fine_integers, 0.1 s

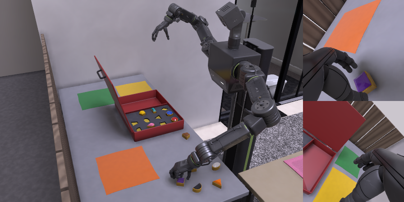R 352 -380 439, 0 0 -100, 100 0 0, 81, tips 13 -10 103, 18 89 104, 3 89 105, -11 90 102, -24 88 86. L 514 435 43, 0 0 -100, -89 46 0, 49, tips 12 -8 105, 20 -70 105, 5 -70 105, -8 -34 55, -18 -33 50. Base. Camera 861 1223 951, -22 -83 -51, -96 27 -2
35227,-37957,43854,-22200,-22209,10,8060,1254,-1028,10332,1775,8899,10427,331,8948,10526,-1055,8990,10218,-2367,8784,8576,51402,43500,4302,16319,-26793,10,4926,1213,-848,10460,2035,-7032,10524,514,-7037,10505,-842,-3395,5529,-1837,-3327,5020,0,0,0

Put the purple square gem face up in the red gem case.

35265,-37954,43845,-22201,-22210,13,8060,1253,-1026,10332,1776,8898,10428,330,8947,10526,-1056,8989,10218,-2368,8783,8577,51624,43393,1995,16199,-26823,20,4921,1226,-876,10460,2033,-7050,10524,510,-6977,10504,-842,-3399,5529,-1823,-3328,5030,4,5,3
